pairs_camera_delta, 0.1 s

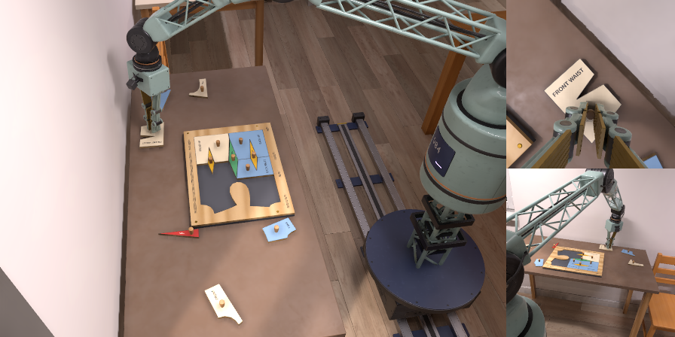R -350 -155 1616, -7 73 68, -73 -51 46, 12. Camera 1123, 0 -68 -74

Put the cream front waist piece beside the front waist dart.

position x=+0 y=-15 z=-16 grip=-5
